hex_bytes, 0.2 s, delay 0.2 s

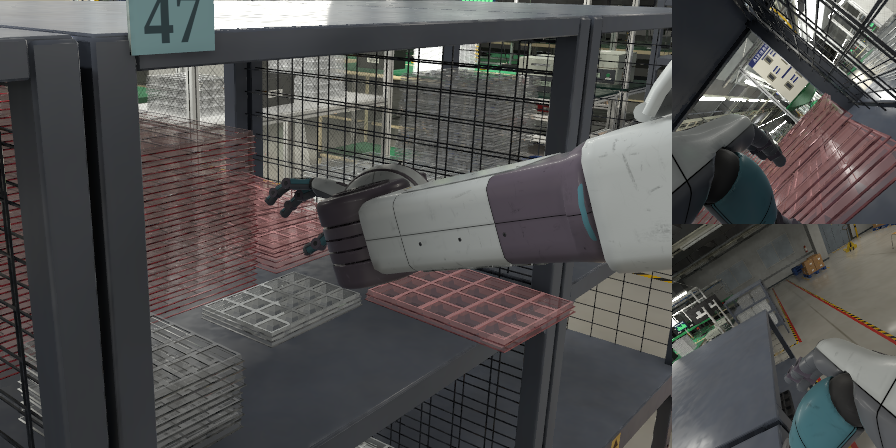R 400 -71 1180, -42 52 74, 89 9 44, 119, tips 21 -14 152, 30 130 154, 6 130 155. L -59 459 1430, -61 77 19, 57 60 -57, 88, tips 22 -22 155, 30 -116 155, 6 -145 152. Camera 1363, 1 30 96, 100 -2 0

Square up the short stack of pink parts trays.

8008008008008008000008008008008008008008008008008048117FC8217FC7F563F80080080080A7FA7F4800800800
